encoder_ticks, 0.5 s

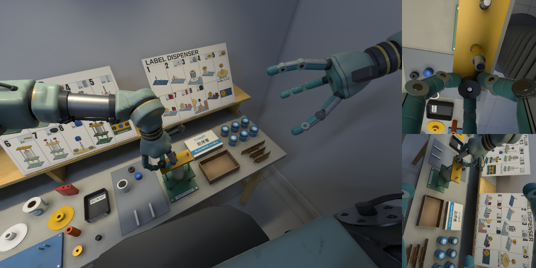R joints 27 126 -31 123 -23 57 146, 338 -329 1272, 38 71 -60, 90 -15 40, 142, tips 0 -82 147, 71 41 147, -71 41 147. L joints 100 12 -108 104 -109 85 -66, 432 -5 1021, 0 0 -100, -67 -74 0, 26, tips 0 21 146, 17 -10 146, -19 -10 146. Torso joints 464. Base. Camera 100 -30 1499, 64 -23 -73, -34 -94 0
2351,3478,1693,3452,1790,2691,3709,142,0,-82,147,71,41,147,-71,41,147,3186,2179,815,3237,807,3019,1292,26,0,21,146,17,-10,146,-19,-10,146,464,0,0,2048

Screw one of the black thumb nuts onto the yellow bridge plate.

2351,3478,1694,3452,1790,2690,3709,142,0,-82,147,71,41,147,-71,41,147,3221,2171,771,3240,853,2958,748,10,0,19,145,14,-8,145,-15,-8,145,464,0,0,2048
